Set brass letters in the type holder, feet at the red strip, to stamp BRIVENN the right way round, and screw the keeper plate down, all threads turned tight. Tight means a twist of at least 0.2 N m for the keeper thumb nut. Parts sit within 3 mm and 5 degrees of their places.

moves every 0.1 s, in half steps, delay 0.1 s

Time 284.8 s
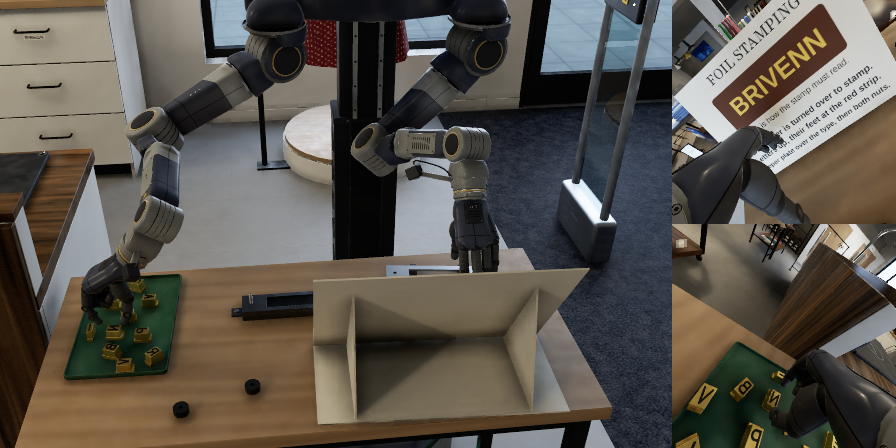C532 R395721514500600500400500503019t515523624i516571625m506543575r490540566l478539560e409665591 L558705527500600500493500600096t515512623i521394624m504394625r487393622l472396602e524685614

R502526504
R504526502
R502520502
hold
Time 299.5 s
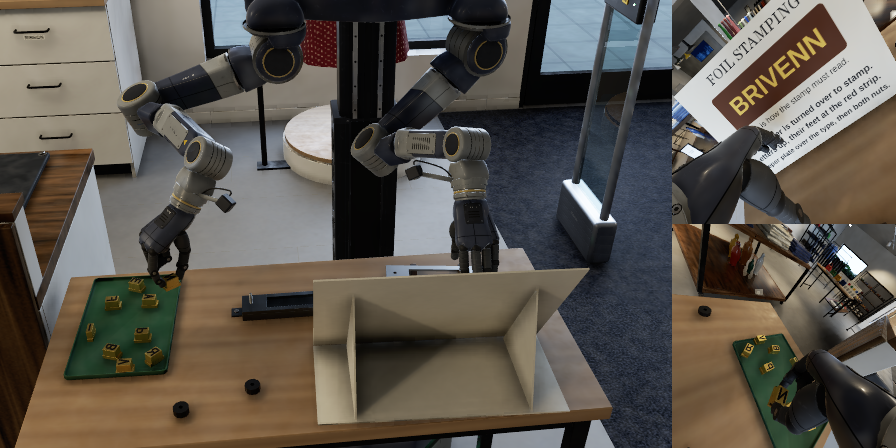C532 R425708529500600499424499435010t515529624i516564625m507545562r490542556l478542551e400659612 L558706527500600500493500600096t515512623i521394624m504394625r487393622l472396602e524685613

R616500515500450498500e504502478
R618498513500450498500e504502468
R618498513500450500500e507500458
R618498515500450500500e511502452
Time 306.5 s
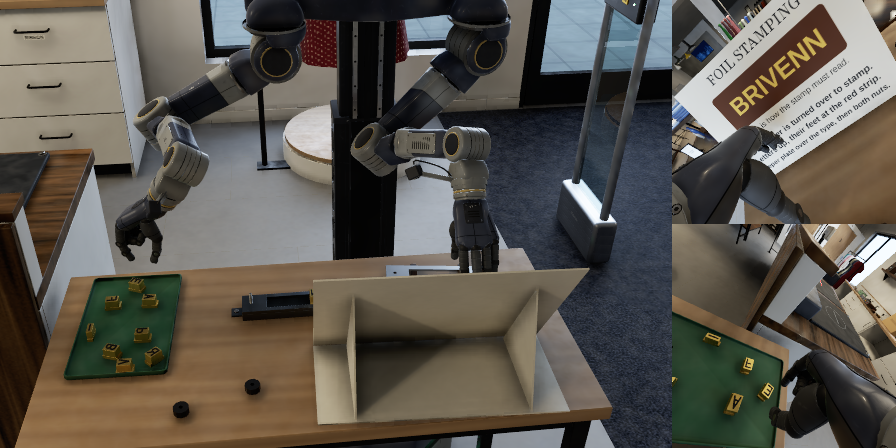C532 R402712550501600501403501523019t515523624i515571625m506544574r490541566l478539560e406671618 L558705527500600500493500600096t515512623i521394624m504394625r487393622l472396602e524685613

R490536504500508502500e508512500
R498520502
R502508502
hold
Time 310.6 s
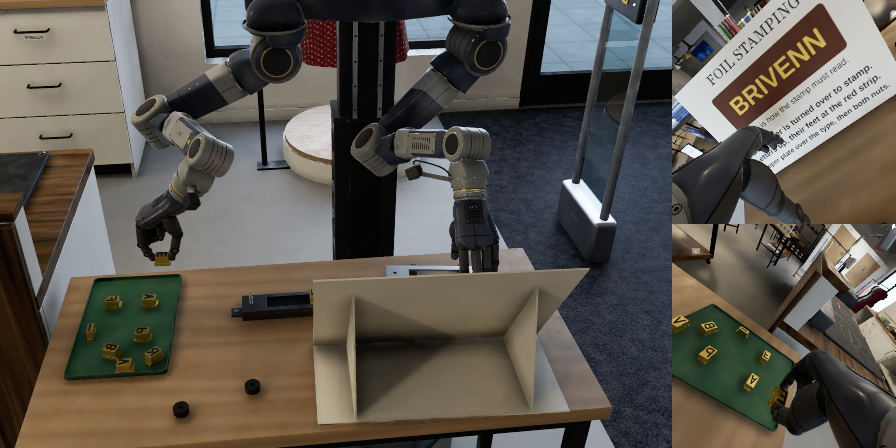C532 R417708547499600500401499488011t515528624i515563625m507545563r490542556l478541551e405669617 L558706527500600500493500600096t515512623i521394624m504394625r487393622l472396602e524685614

R624498480500418498500e494484474
R626498480500416498500e494484466
R626498480500416500500e497482456
R626500480500418500500e499482448
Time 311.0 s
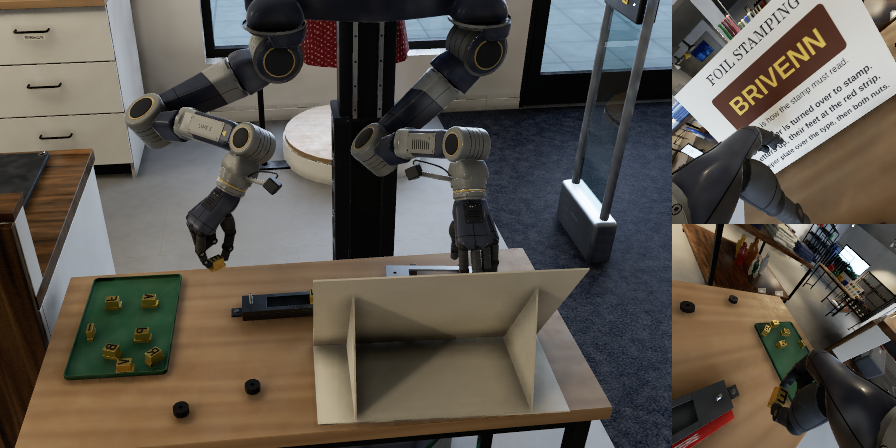C532 R445708542500600500428500431011t515528624i515563625m507545563r490542556l478541551e403666611 L558706527500600500493500600096t515512623i521394624m504394625r487393622l472396602e524685614

R624500478500418498500e503482444
R622504478500420498500e505484442
R616512479500424498500e513486440
R592528485498440498500e515496458
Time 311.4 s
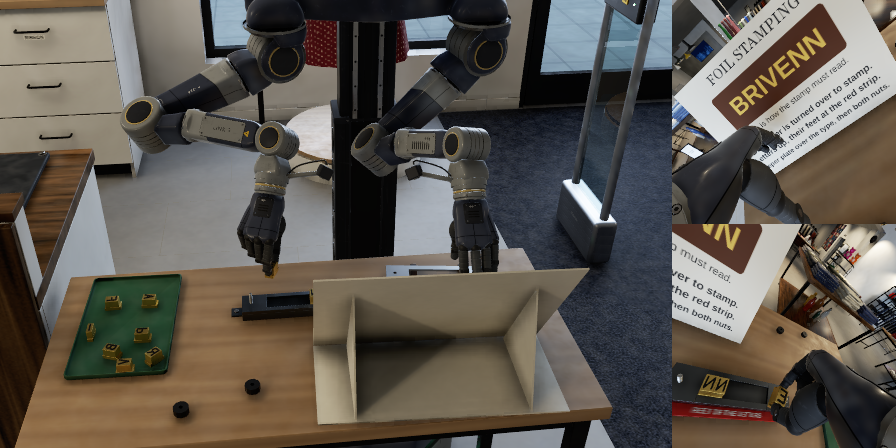C532 R468708538500600501474501403011t515528624i515563625m507545563r490542556l478541551e404662598 L558706527500600500493500600096t515512623i521394624m504394625r487393622l472396602e524685614

R562542489498460498500e512506476
R534546494500478498500
R514542498500490498500
R504528500
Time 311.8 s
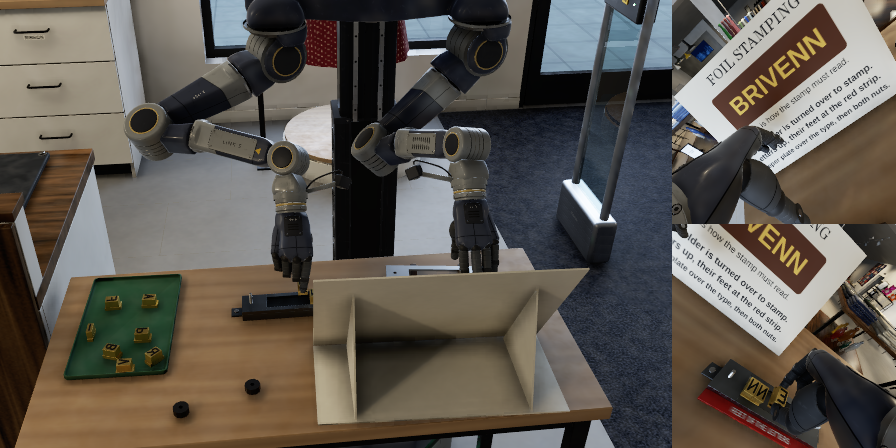C532 R483718535500600501509501400011t515528624i515563625m507545563r490542556l478541551e407662591 L558706527500600500493500600096t515512623i521394624m504394625r487393622l472396602e524685614

R500512500
hold
hold
hold
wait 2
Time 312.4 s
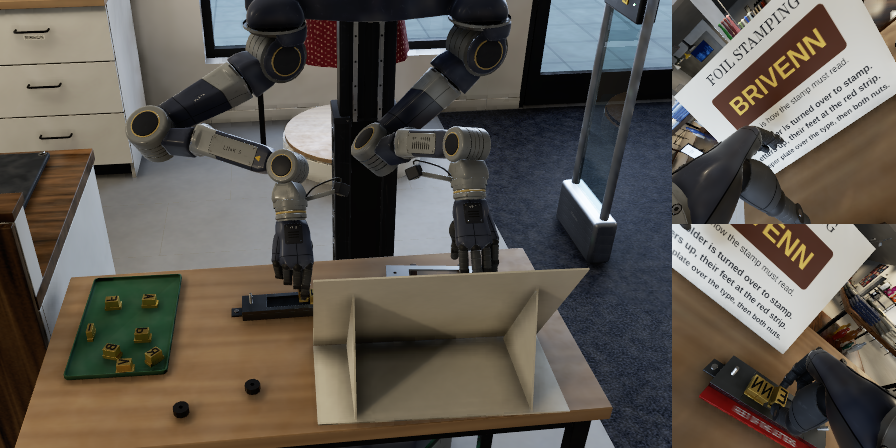C532 R483721535501600501509501400011t515528624i515563625m507545563r490542556l478541551e408664592 L558706527500600500493500600096t515512623i521394624m504394625r487393622l472396602e524685614

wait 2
R504500502
R508502502
R506502502500500502500
R502504502
R500506502
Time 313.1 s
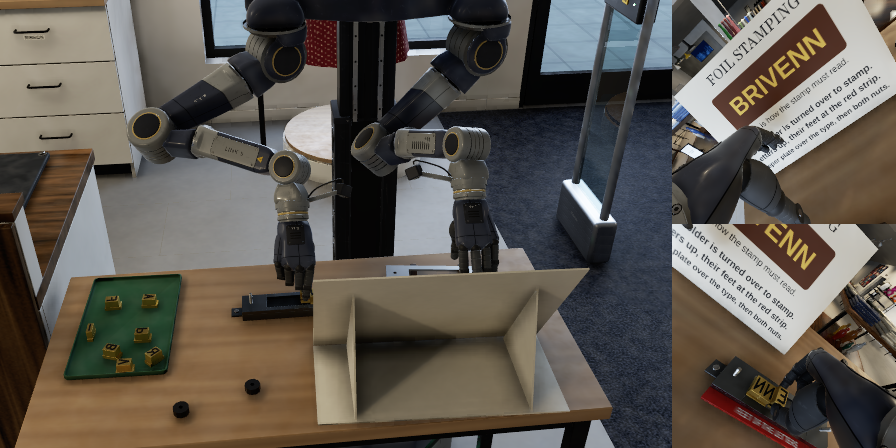C532 R484721535500600501509501400011t515528624i515563625m507545563r490542556l478541551e409665591 L558706527500600500493500600096t515512623i521394624m504394625r487393622l472396602e524685614

R502506502
R504504502
R504504502
R504504502
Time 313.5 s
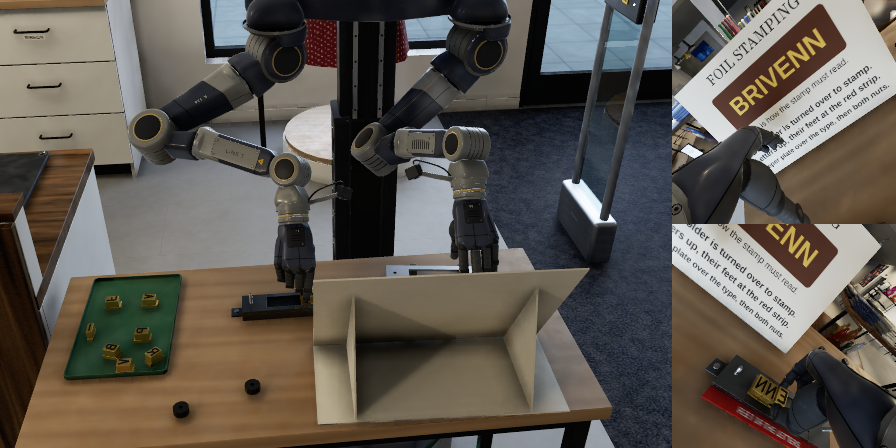C532 R484723535500600501509501400011t515528624i515563625m507545563r490542556l478541551e409665592 L558705527500600500493500600096t515512623i521394624m504394625r487393622l472396602e524685614

hold
R502502502
hold
hold
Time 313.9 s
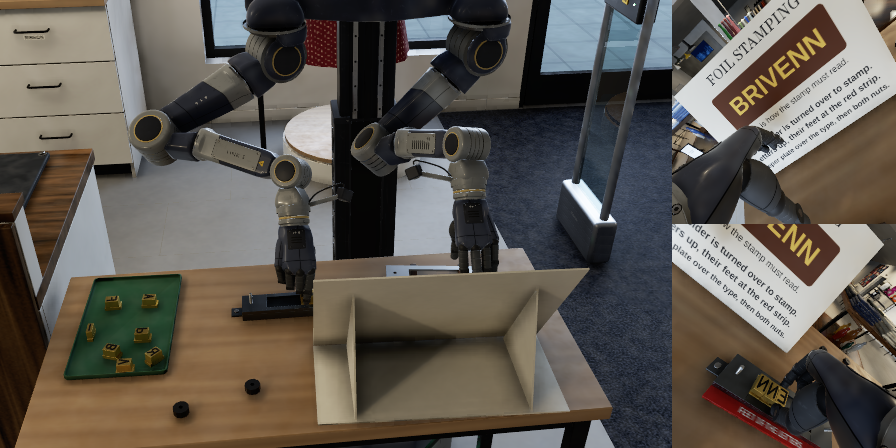C532 R484724535500600501509501400011t515528624i515563625m507545563r490542556l478541551e409666592 L558706527500600500493500600096t515512623i521394624m504394625r487393622l472396602e524685614

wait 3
R502500502
hold
hold
Rt501511498i501491498r500501500l500501500
Rt500504499i500497499
R502500502t500499500i500501500r500499500l500499500
Rt500498500i500502500r500499500l500499500
Rt500497500i500503500
Rt500497500i500504500
R502500502t500497500
Rt500499500i500503500
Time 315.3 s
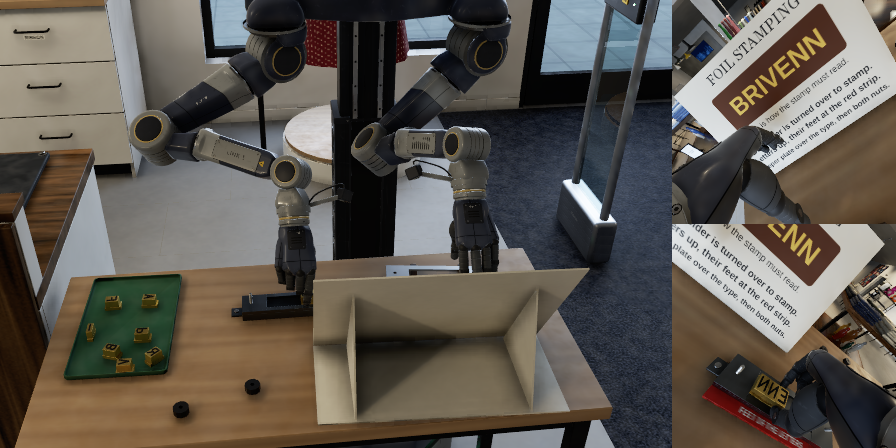C532 R485724535500600501509501400017t515525624i515567625m507545563r490542556l478541551e409666592 L558706527500600500493500600096t515512623i521394624m504394625r487393622l472396602e524685614

R502500502
Ri500502500
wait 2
R502486502i500502501
R500470500500502500500
R490450496500506500500t500499500m500499504r500500503l501499503e492478490
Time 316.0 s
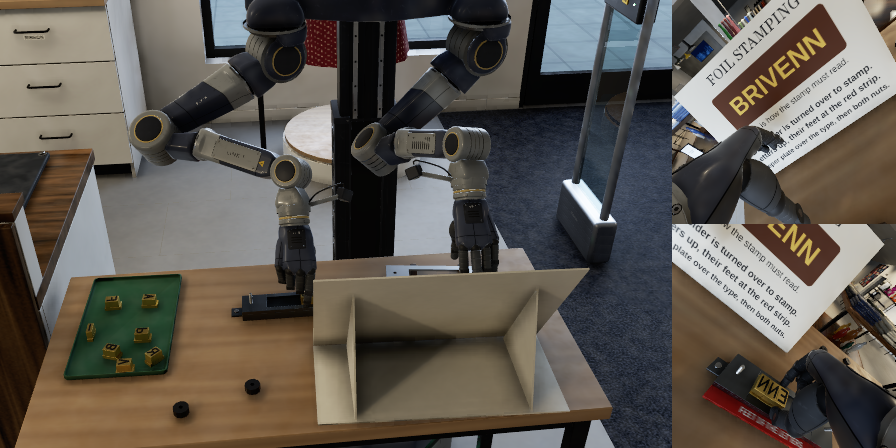C532 R485723535500600501509501400019t515524624i515569625m507545563r490542556l478541551e409666592 L558706527500600500493500600096t515512623i521394624m504394625r487393622l472396602e524685614

R476436488500514500500m500499506r500499503e488470490
R450440473500530500500m500500506r500499507l501499506e490478500
R426456461500542500500m499500506e492486508
R409478451500552502500m499500505e494496510
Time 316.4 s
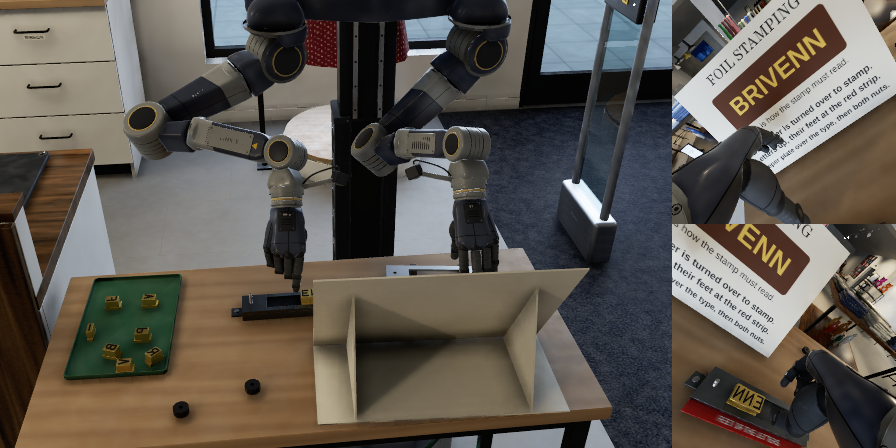C532 R478711532500600501496501400019t515523624i515570626m507544568r491541560l479539555e407661591 L558705527500600500493500600096t515512623i521394624m504394625r487393622l472396602e523685614

R399492445500560502500m500500502r499500502l500500502e500502502
R395496443498562500500m500500502r499500502l500500502e502504498
R393498441498562502500r500500502e506504490
R393498443500562502500e510502480
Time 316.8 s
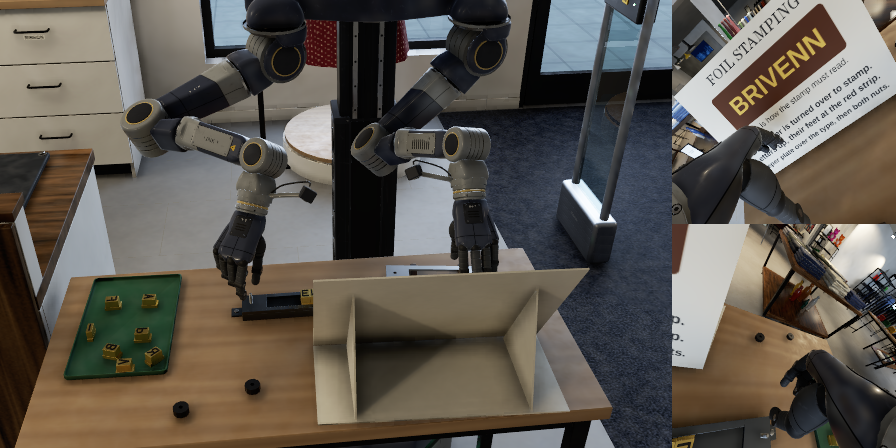C532 R459708521501600501460501409019t515523624i515570626m506544572r490541564l479539558e406661592 L558706527500600500493500600096t515512623i521394624m504394625r487393622l472396602e524685614

R395498443500562502500m500500501e512498470
R395498443498562502500e514494464
R395500443498560502500e519490456
R395502443500560502500e525484446
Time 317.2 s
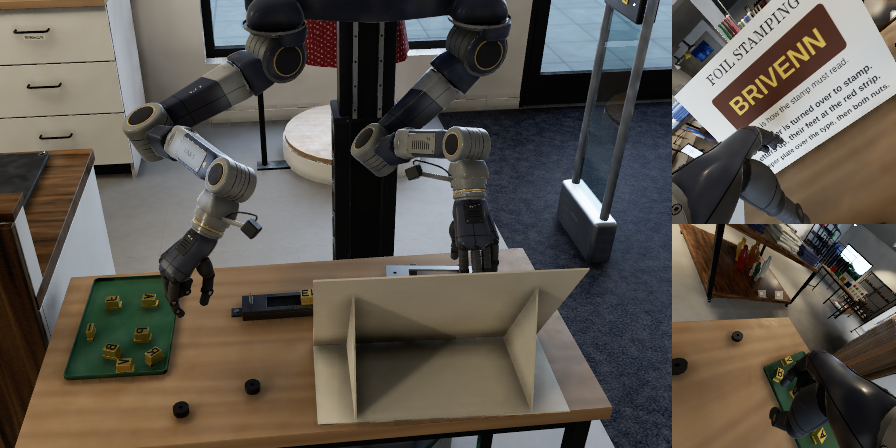C532 R435708508501600501422501438019t515523624i515570626m506544574r490541566l479539559e409660587 L558706527500600500493500600096t515512623i521394624m504394625r487393622l472396602e524685614

R399508445500558502500e533486440
R419526455498548502500e537496446
R444542467498534502500e537504456
R468546482498520504500e528510472
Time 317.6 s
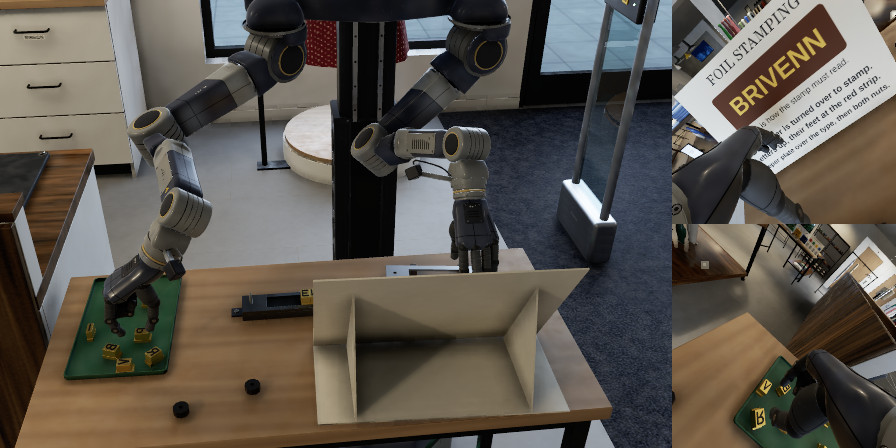C532 R412710495501600501403501478019t515523624i515570626m506544574r490541566l479539559e415658575 L558706527500600500493500600096t515512623i521394624m504394625r487393622l472396602e524685614

R486540494498508504500e518510484
R496526500e512512492
R502512502e506506496
R504506502500500500500
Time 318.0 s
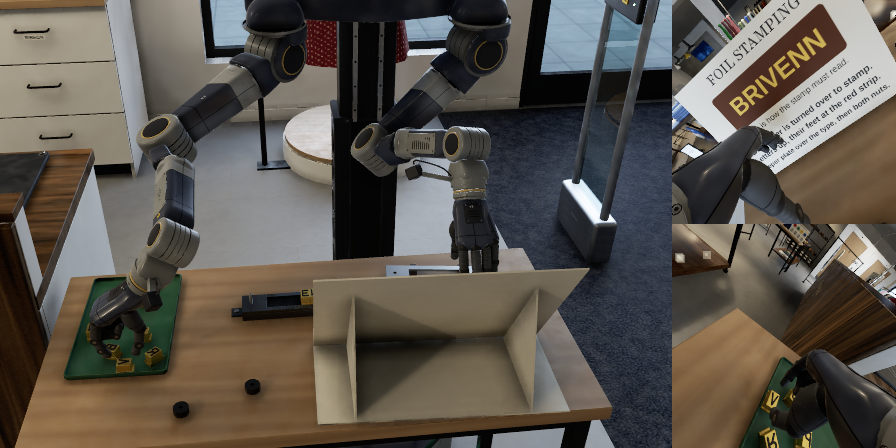C532 R405720491500600500400500491019t515523624i515570626m506544574r490541566l479539559e419660572 L558705527500600500493500600096t515512623i521394624m504394625r487393622l472396602e524685614

hold
hold
hold
hold
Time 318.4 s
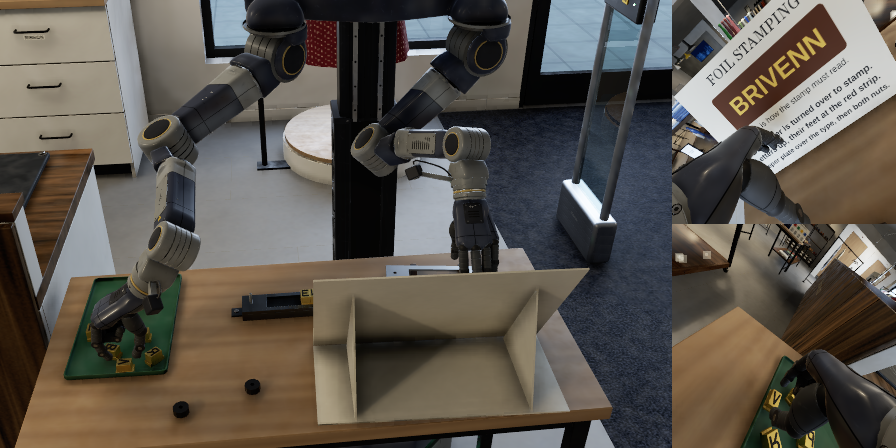C532 R405721491500600500400500491019t515523624i515570626m506544574r490541566l479539559e419660571 L558706527500600500493500600096t515512623i521394624m504394625r487393622l472396602e524685614

hold
R502510504
R502522504
R502524504
R500518504
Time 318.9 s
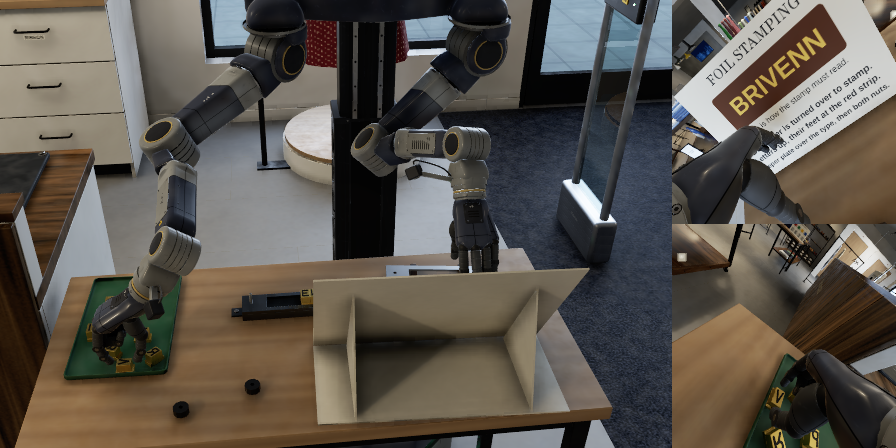C532 R405724492500600500400500491019t515523624i515570626m506544574r490541566l479539559e420661572 L558706527500600500493500600096t515512623i521394624m504394625r487393622l472396602e524685614

hold
R502500502
R502498502
hold
Rt500503501i499495500
Rt500504501
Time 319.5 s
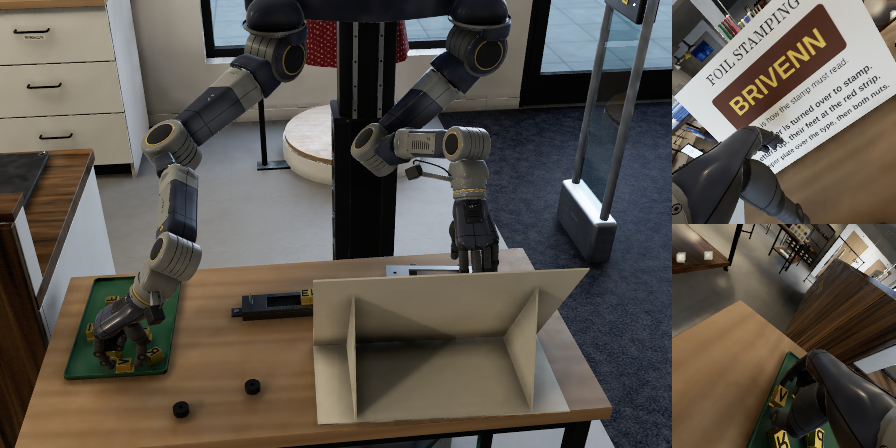C532 R405726492500600500400500491019t515523624i515570626m506544574r490541566l479539559e421663572 L558706527500600500493500600096t515512623i521394624m504394625r487393622l472396602e524685614

Rt500505500i500494500
Rt500506500i501494500
Rt500506500i501493500
Rt500502499i500496499
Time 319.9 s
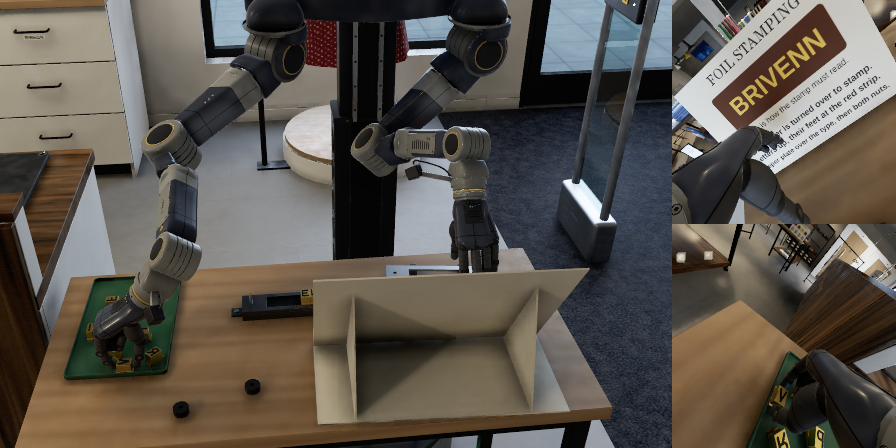C532 R405726492500600500400500491013t515527625i515566626m506544574r490541566l479539559e421663572 L558706527500600500493500600096t515512623i521394624m504394625r487393622l472396602e524685614

Rt501507497i501491497m500500499r500500499l500500499
Rt501513496i502486495m500500497r500500497l501500497
Rt502516495i503486495
Ri502486496m500500497r500500497
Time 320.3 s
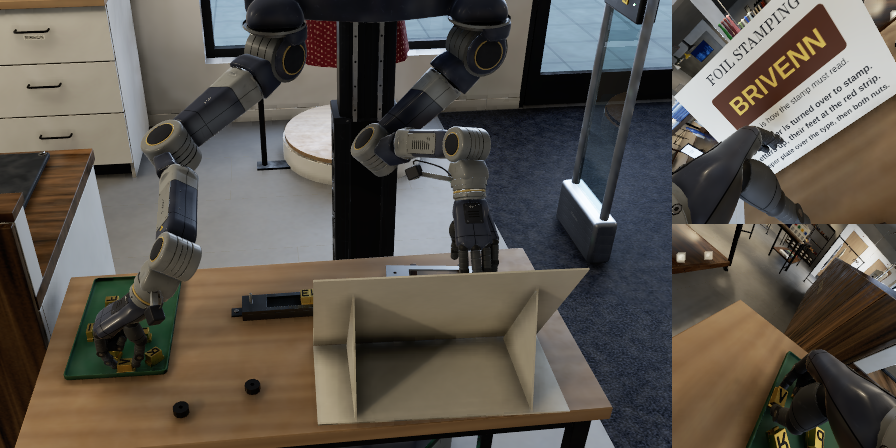C532 R405726492500600500400500491011t515528624i515563625m506544573r490541565l479539558e421663572 L558706527500600500493500600096t515512623i521394624m504394625r487393622l472396602e524685614

Ri502487496m500500497r500500497l501500498
Rm500500497l500500498
Rt501515496i502485495m500500497r500500497l500500498
Rm500500497r500500497l500500498
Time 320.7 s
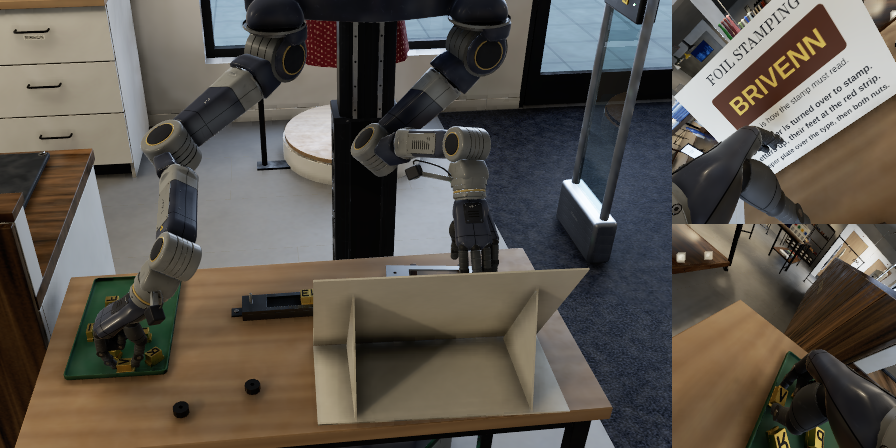C532 R405726492500600500400500491010t515529624i515563626m506544570r490540561l479539556e421663572 L558706527500600500493500600096t515512623i521394624m504394625r487393622l472396602e524685614

hold
Rm500500497r499501498l500501498
R502494502
Rm500500497r500501498
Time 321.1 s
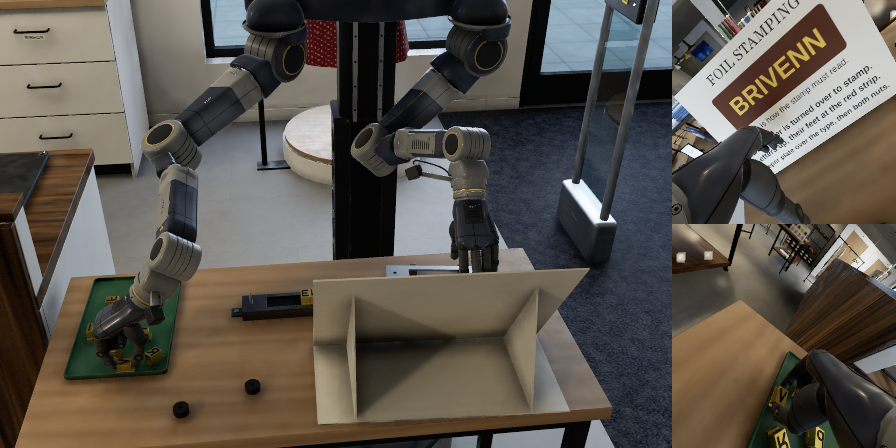C532 R405726492500600500400500491010t515529624i515563625m507544566r490541558l479540553e421663572 L558706527500600500493500600096t515512623i521394624m504394625r487393622l472396602e524685614

hold
Rm500501498r500501499l500501499
hold
R502492502
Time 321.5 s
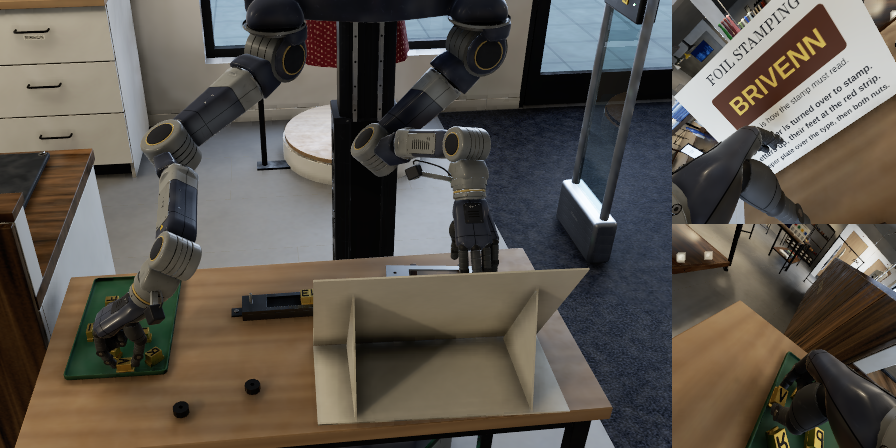C532 R405726492500600500400500491011t515529624i515563625m507545563r490542556l478541551e421663572 L558706527500600500493500600096t515512623i521394624m504394625r487393622l472396602e524685614

R502480502
R504458504498498500500
R508434508498496500500
R526426518500486500500e472476518
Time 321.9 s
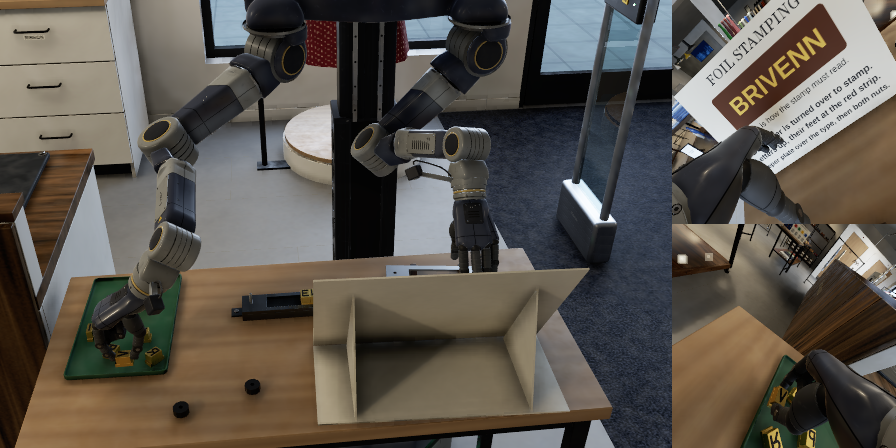C532 R406720492500600500401500490011t515529624i515563625m507545562r490542556l478541551e419661572 L558706527500600500493500600096t515512623i521394624m504394625r487393622l472396602e524685614

R554434533500468500500e464482534
R577456547500454500500e465500548
R595476557502442500500e469510554
R607490563502436500500e473512554
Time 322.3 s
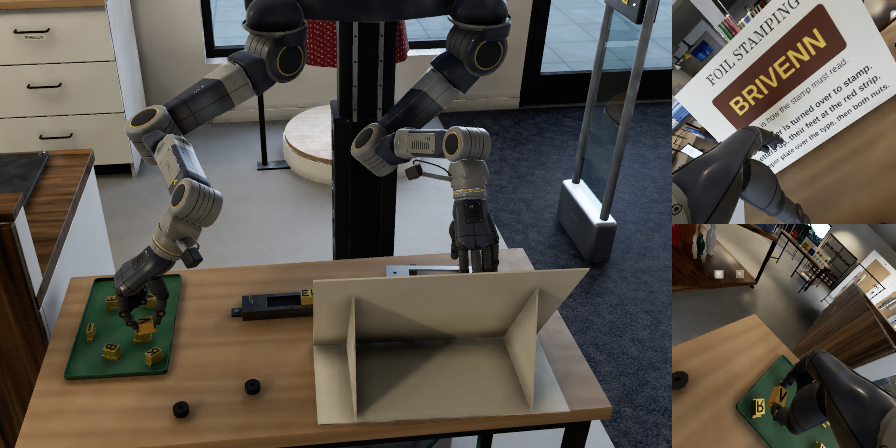C532 R416708498500600499405499469011t515529624i515563625m507545562r490542556l478541551e412659580 L558705527500600500493500600096t515512623i521394624m504394625r487393622l472396602e524685614

R611498565500434500500e479512550
R611500565500434498500e483508544
R609500565502434498500e486504538
R609500565502434500500e490500528
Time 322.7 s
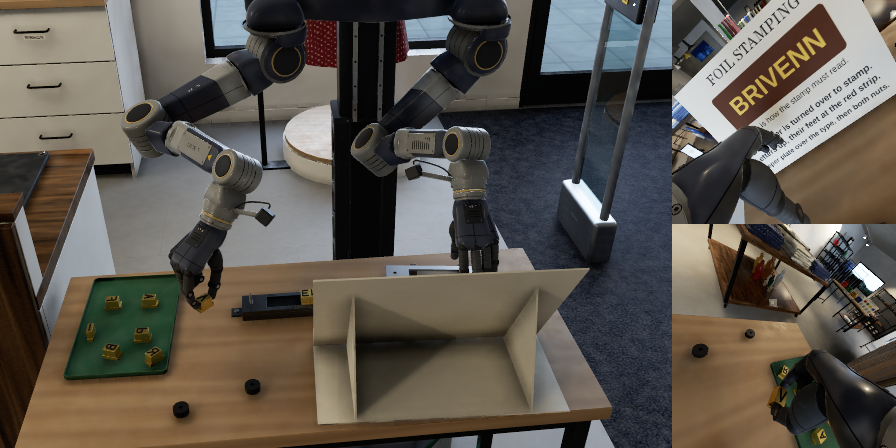C532 R439707512500600499431499428011t515529624i515563625m507545562r490542556l478541551e406661592 L558706527500600500493500600096t515512623i521394624m504394625r487393622l472396602e524685614

R611500565500434500500e492496520
R611502563500434498500e494496512
R607508561502436498500e496496502
R591520553502444498500
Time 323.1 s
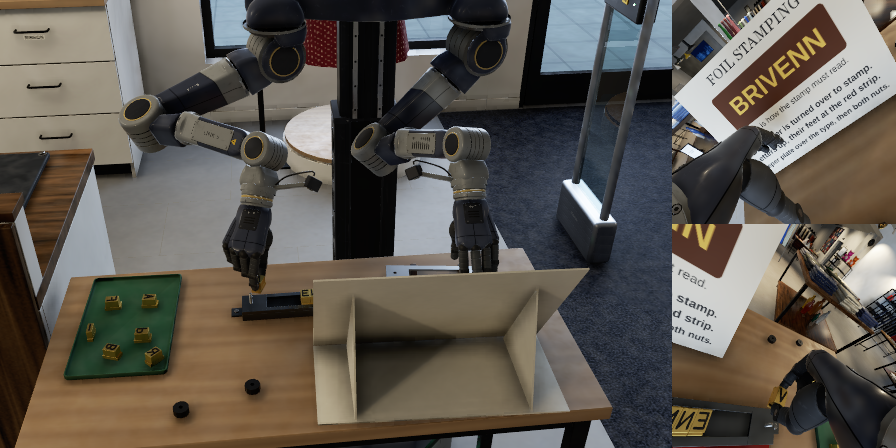C532 R466708527500600499480499402011t515529624i515563625m507545562r490542556l478541551e404660596 L558706527500600500493500600096t515512623i521394624m504394625r487393622l472396602e524685614

R567536541500458498500
R544544527500474500500
R524542514500488500500
R510532506
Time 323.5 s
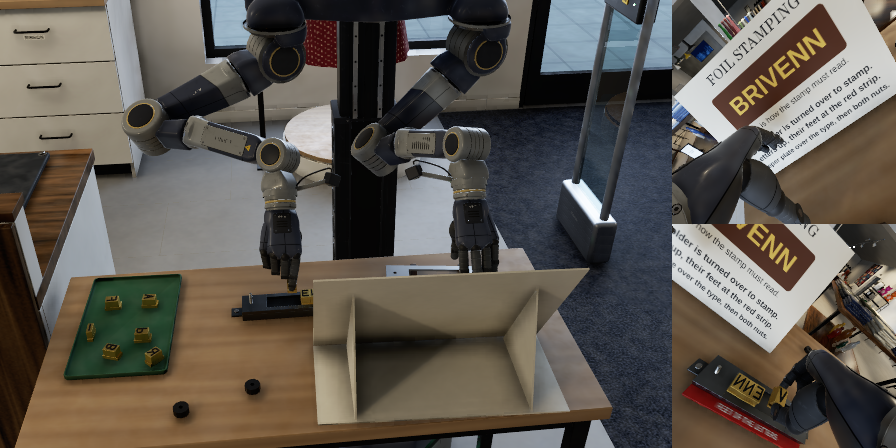C532 R479716535500600500508500400011t515529624i515563625m507545562r490542556l478541551e405662597 L558706527500600500493500600096t515512623i521394624m504394625r487393622l472396602e524685614

R502518502
R502508502
R502502502500500500500
hold
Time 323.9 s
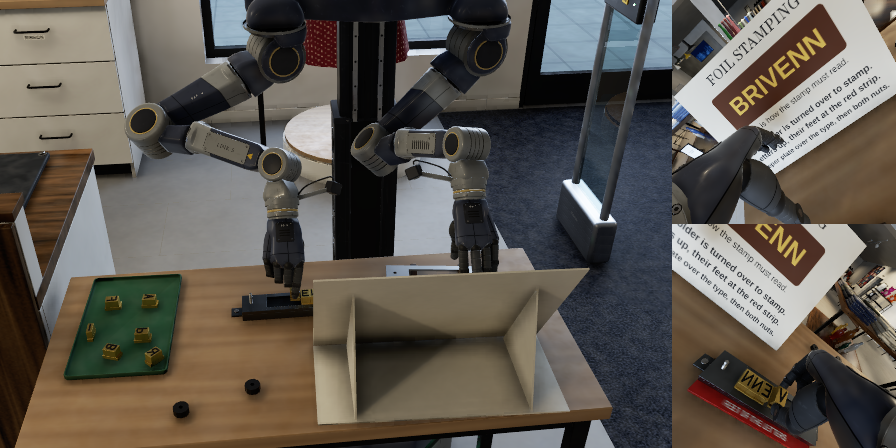C532 R479720535500600500508500400011t515529624i515563625m507545562r490542556l478541551e406665598 L558706527500600500493500600096t515512623i521394624m504394625r487393622l472396602e524685614

hold
hold
hold
R500498502
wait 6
R502500502
hold
hold
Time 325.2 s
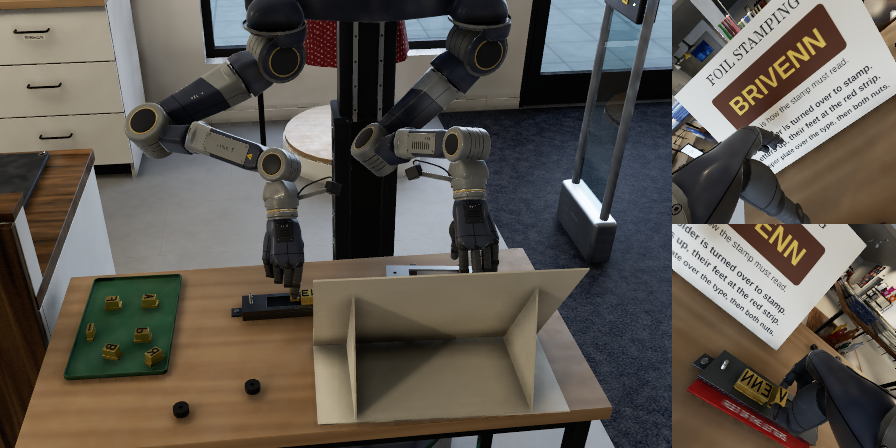C532 R479720535500600500509500400011t515529624i515563625m507545562r490542556l478541551e406665598 L558706527500600500493500600096t515512623i521394624m504394625r487393622l472396602e524685614

hold
R504498502
R506500502
R506502502
R504506502e500496494
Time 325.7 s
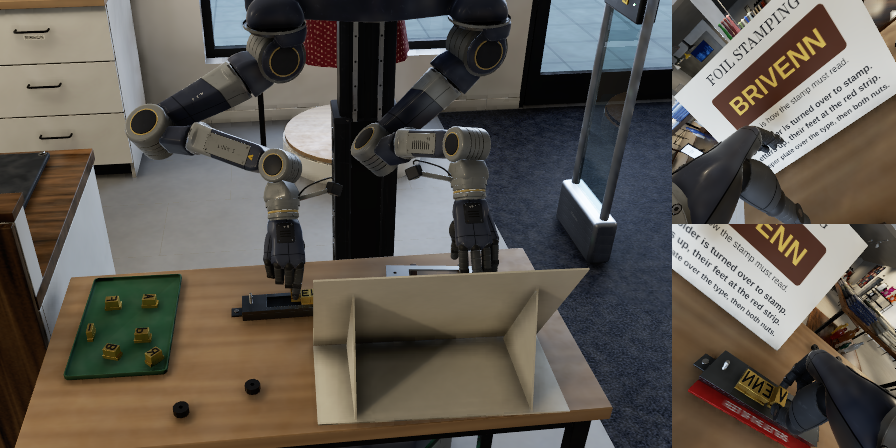C532 R480720535500600500508500400011t515529624i515563625m507545562r490542556l478541551e406665597 L558706527500600500493500600096t515512623i521394624m504394625r487393622l472396602e524685614

R502508502e500496496
R502506502e500502500
R504504502
R506504502
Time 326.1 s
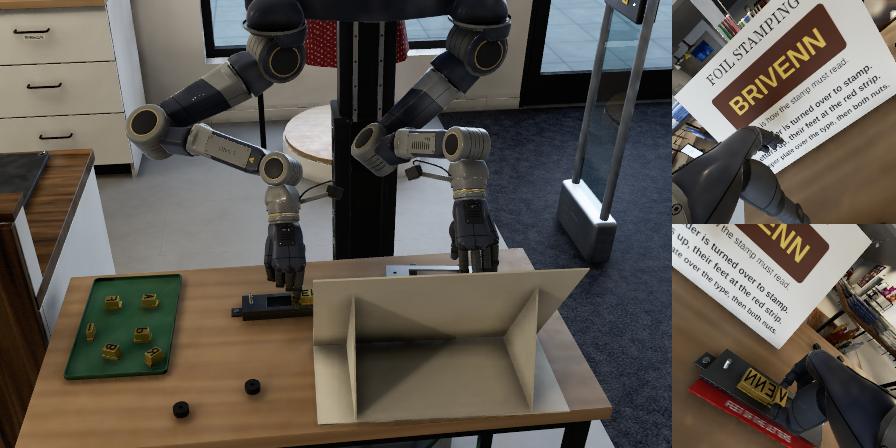C532 R480722535500600500508500400011t515529624i515563625m507545562r490542556l478541551e407665597 L558706527500600500493500600096t515512623i521394624m504394625r487393622l472396602e524685614

hold
R504502504t503514496r500501499
R504502502
R504502502
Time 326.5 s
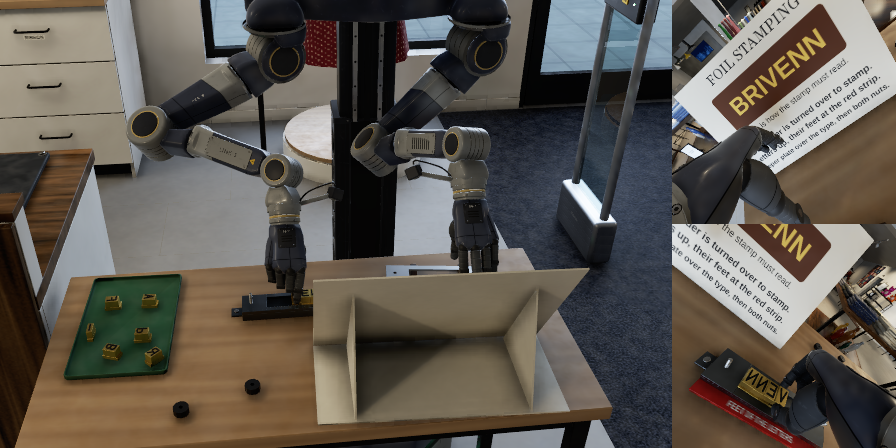C532 R480723535500600500508500400011t515529624i515563625m507545562r490542556l478541551e407666597 L558706527500600500493500600096t515512623i521394624m504394625r487393622l472396602e524685614

hold
hold
Rt502511498i502489497
Rt501504499i501496499
Rt500499500i500501500
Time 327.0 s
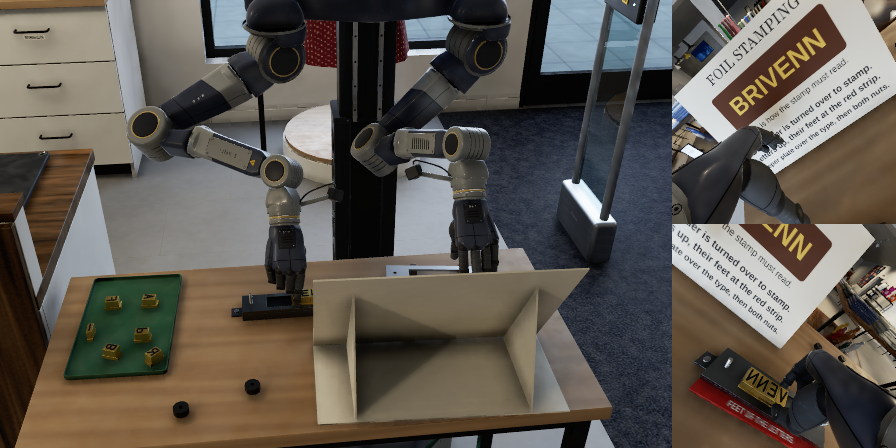C532 R480723535500600500508500400011t515528624i515563626m507545562r490543556l478541551e407666597 L558706527500600500493500600096t515512623i521394624m504394625r487393622l472396602e524685614

Rt500498500i500502500
Rt500497500i500503500
Rt500496500i500504500
R500500502t501496500i500505500m500499505r500498504l500500503
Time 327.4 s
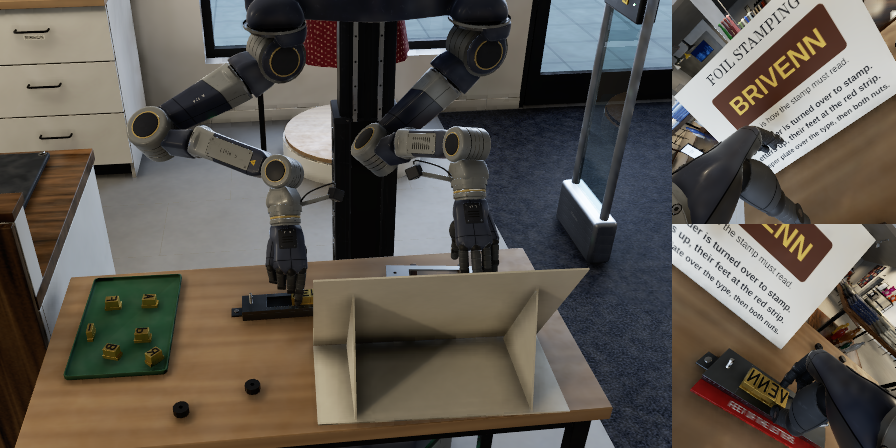C532 R480723535500600500509500400015t514525624i515566626m507545562r490543556l478541551e407666597 L558706527500600500493500600096t515512623i521394624m504394625r487393622l472396602e524685614

Rt501498500m500498507r500499503l500499503
Rm500499508r500498507l501498506
Rm500500506r500499504
Rm500500502l500500503
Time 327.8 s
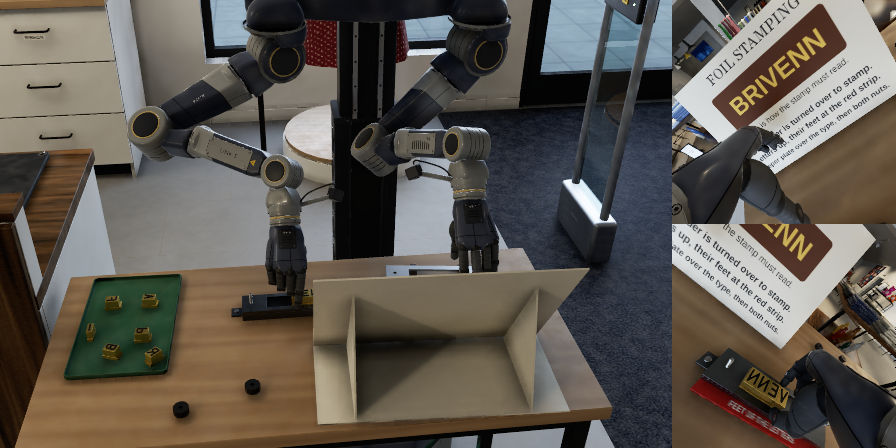C532 R480723535500600500509500400020t515523624i515571626m507543570r490541561l479540556e407666597 L558706527500600500493500600096t515512623i521394624m504394625r487393622l472396602e524685614

Rm500500502r500500502l500500502
Rm500500502r500500502l500500502
hold
Rm500500502r500500502
R502496502
R502486502
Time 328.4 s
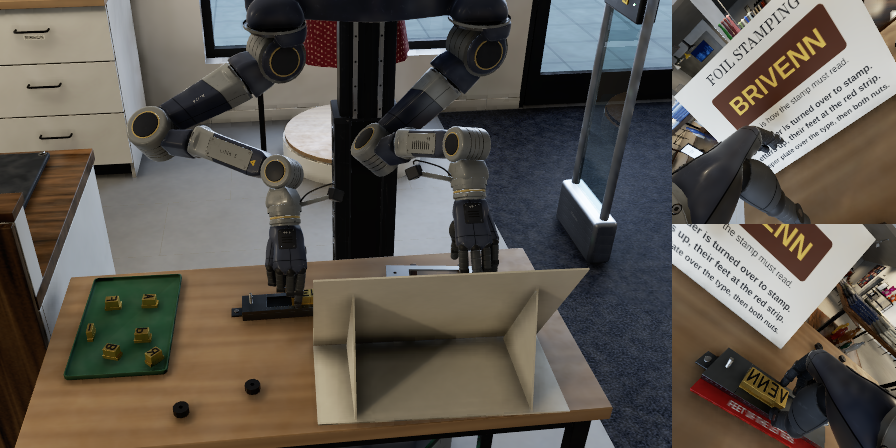C532 R480723535500600500508500400020t515523624i515571626m507543574r490540565l478539559e407666597 L558706527500600500493500600096t515512623i521394624m504394625r487393622l472396602e524685614

R500472502
R492452500
R478438498
R448444491e468442526
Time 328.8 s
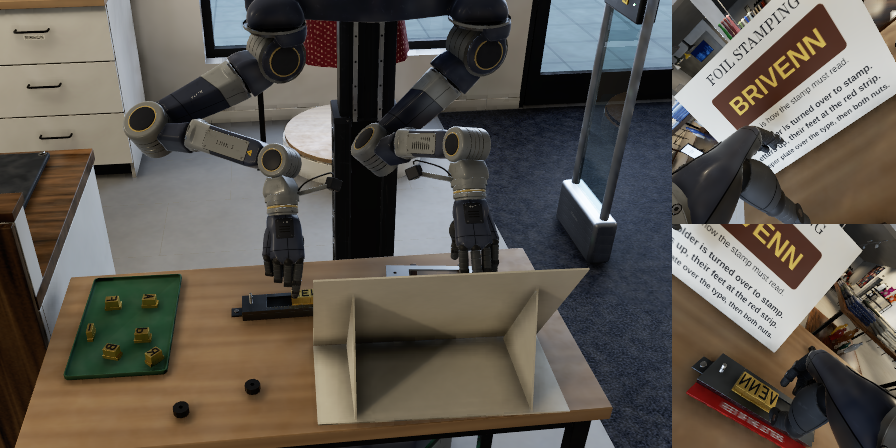C532 R479717535500600500508500400020t515523624i515571626m507543574r490540566l479539559e406664597 L558706527500600500493500600096t515512623i521394624m504394625r487393622l472396602e524685614

R422458485502498500500
R402474481
R390490479
R386496479e481450564
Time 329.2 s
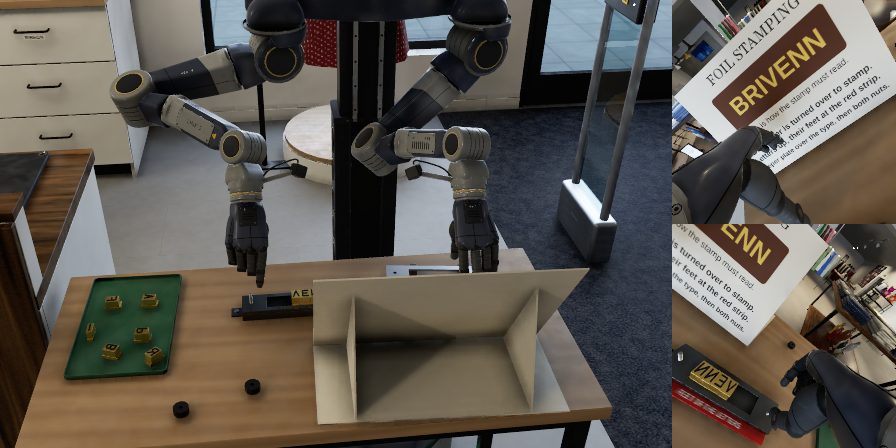C532 R460708531500600501509501400020t515523624i515571626m507543574r490540566l479539559e398651606 L558706527500600500493500600096t515512623i521394624m504394625r487393622l472396602e524685614

R386498479e485444550
R386498477
R386498477
R386498479498498500500
